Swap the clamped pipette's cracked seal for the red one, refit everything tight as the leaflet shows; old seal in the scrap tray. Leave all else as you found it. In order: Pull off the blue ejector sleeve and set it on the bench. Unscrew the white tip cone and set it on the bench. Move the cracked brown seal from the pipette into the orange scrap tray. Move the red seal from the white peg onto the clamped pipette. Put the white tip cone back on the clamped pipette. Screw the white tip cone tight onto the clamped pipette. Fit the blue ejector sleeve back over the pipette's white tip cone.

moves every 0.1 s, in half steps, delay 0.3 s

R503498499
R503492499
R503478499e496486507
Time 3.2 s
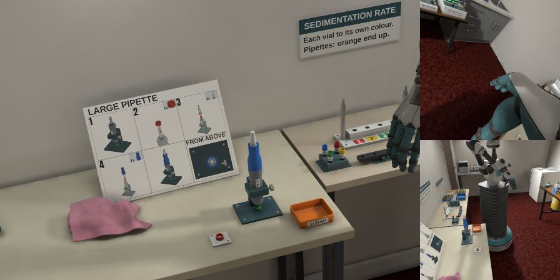C529 R591680542500600500438500422096t515488623i521606624m504606625r487607622l472604602e625590629

R503460499e496468507
R503446499e498456506
R503444499e504454505
R503448499e499456504
R502454497500500500500e492460504
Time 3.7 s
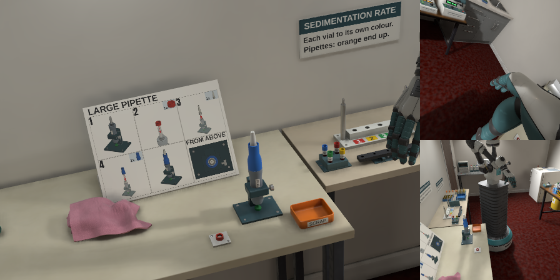C529 R592673542500600500438500422096t515488623i521606624m504606625r487607622l472604602e626583629

R502458497e489462505
R501462498e486468507
R501474498e480478508
hold
hold
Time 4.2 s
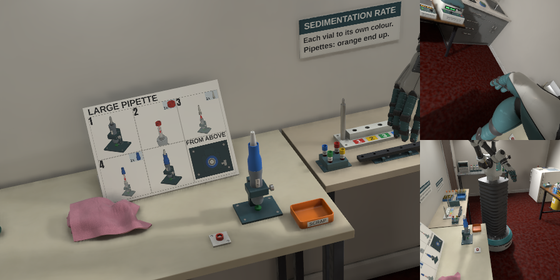C529 R591660542500600499438499422096t515488623i521606624m504606625r487607622l472604602e626571629

hold
hold
hold
B501500499
B504502495
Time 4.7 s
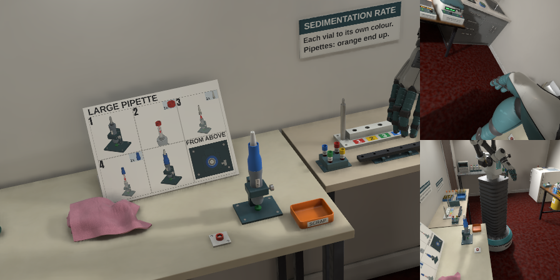C529 R591660542500600499438500422096t515488623i521606624m504606625r487607622l472604602e625570629

B508504489
B514506483
B519507477
B524509470
B528511464
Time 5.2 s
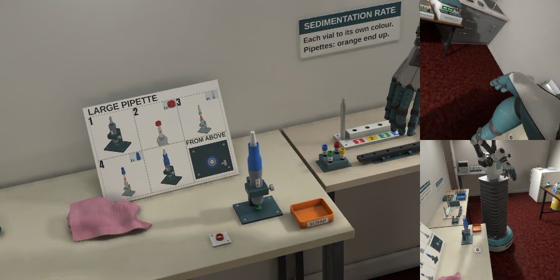C529 R589659543500600499436499424096t515488623i521606624m504606625r487607622l472604602e625569628

B533513459
B536514454
B540515450
B543516446
B546516443
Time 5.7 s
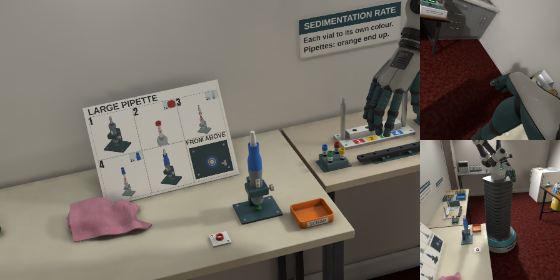C529 R578660544500600499425499433096t515488623i521606624m504606625r487607622l472604602e626569624

B548517439
B550518437
R499498497 B551518436
B552519435
B553519434
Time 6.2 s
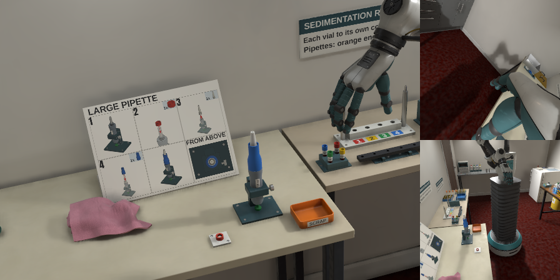C529 R559660549500600499411499454096t515488623i521606624m504606625r487607622l472604602e625570617

B553519434
B551518436
B551518437
B549517439
B546517442
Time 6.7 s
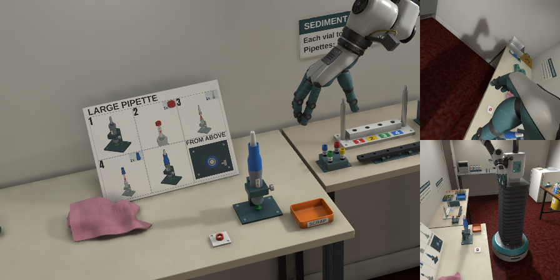C529 R543660558500600500403500475096t515488623i521606624m504606625r487607622l472604602e622570609

B544516445
B540515449
B536513454
B533513458
B528511465
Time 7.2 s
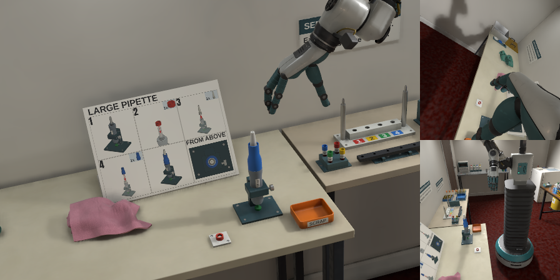C529 R529660572500600500400500498096t515488623i521606624m504606625r487607622l472604602e618570603

B524509470
B519507476
B514506482
B509504488
B504502495
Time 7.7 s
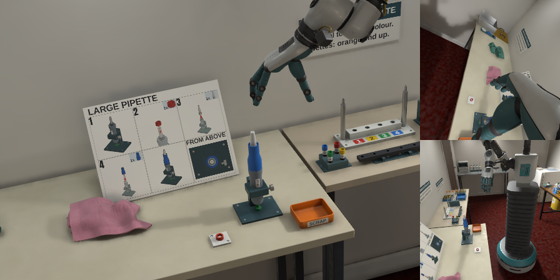C529 R524660579500600500400500509096t515488623i521606624m504606625r487607622l472604602e616570599

hold
hold
hold
hold
hold
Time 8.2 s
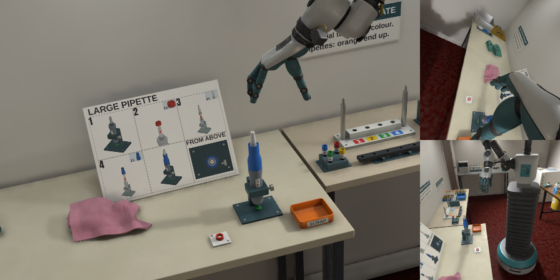C529 R523660580500600500401500511096t515488623i521606624m504606625r487607622l472604602e615570598

hold
Ri501500500r500495501
Rm501500500r500472499l501485506
Ri502500500m502500500r501441477l505454502
Rr502443452l507438477
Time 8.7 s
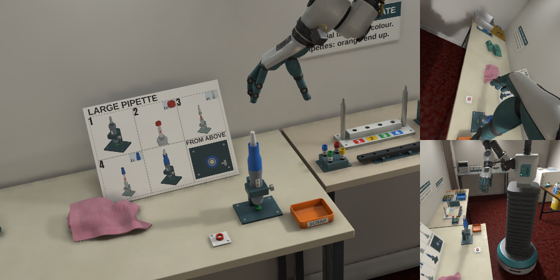C529 R523660580500600500401500511096t515488623i521606624m504606625r487605622l472604602e615569598

Rr504469449l505456453
Rl502485461
Rl501500480
hold
R499496502t500509501i500488501m500491500l501500497
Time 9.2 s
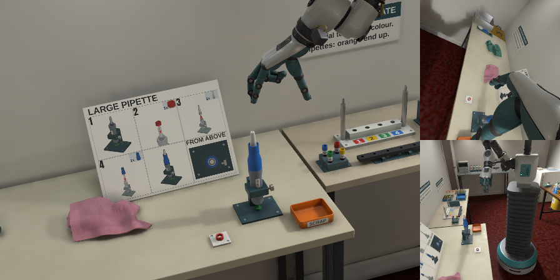C529 R523660580500600500401500511096t515488623i523606624m506606625r490540568l478539564e615569598

R497496515t500512501i500485501m500488500
R497496519t500514501i500487500m500488500r500501499
R497496512t500512500i501489500m500488500
R499496502t500512500i501488500m500488500
Rt500512500i500488500m500488500
